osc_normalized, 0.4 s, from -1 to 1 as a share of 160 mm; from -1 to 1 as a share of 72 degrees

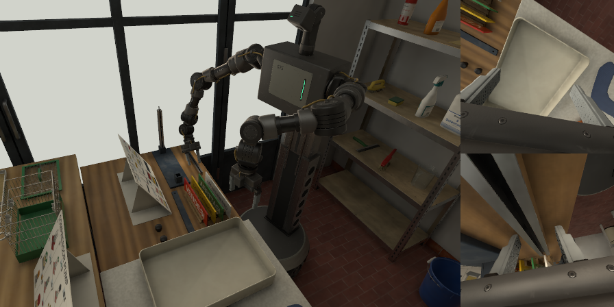R 332 -435 19, 17 62 -76, -96 27 0, 55. L 597 208 381, 0 0 -100, 0 100 0, 110. Base. Camera 1231 735 1165, -58 -56 -59, -73 68 7

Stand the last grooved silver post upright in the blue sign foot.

[0.002, -0.001, 0.003, 0.000, 0.000, 0.000, 0.93, 0.000, 0.000, 0.000, 0.000, 0.000, 0.000, -1.00, 0.000, 0.000, 0.000]
